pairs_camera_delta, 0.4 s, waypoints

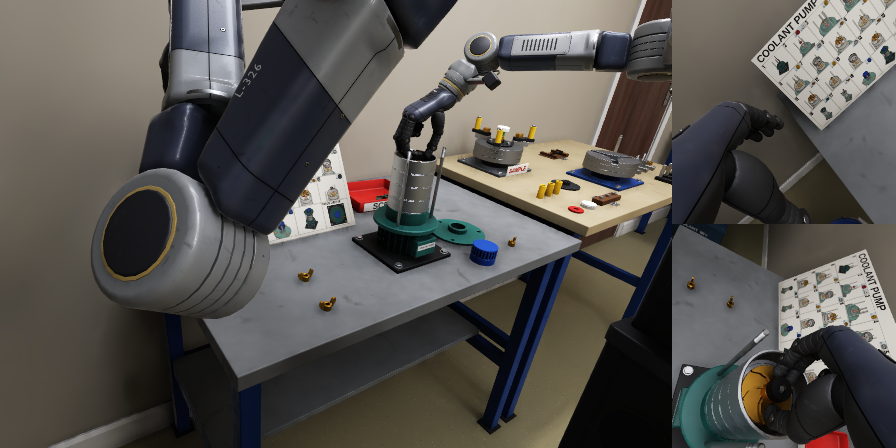R 178 -155 933, -8 89 44, -98 2 -22, 29, tips 14 25 124, 23 69 125, 6 69 125, -10 41 65, -22 39 60. L -174 -130 592, -8 90 44, 41 43 -81, 96, tips 15 12 123, 21 -106 124, 4 -106 125, -13 -107 122, -28 -104 102. Base. Camera 491, 8 -90 -43

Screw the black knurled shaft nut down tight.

R: position x=-2 y=+1 z=+0 rotation rx=+3.9 ry=-43.6 rz=-21.1 grip=+1 thumb thumb_x=+0 thumb_y=+0 thumb_z=+0 index index_x=+0 index_y=+0 index_z=+0 ring ring_x=+0 ring_y=-1 ring_z=+0 little little_x=+0 little_y=+0 little_z=-1 | L: position x=+0 y=+0 z=+0 rotation rx=+0.0 ry=+0.1 rz=-0.1 | base forward=+0 left=+0 turn_left=+0.0
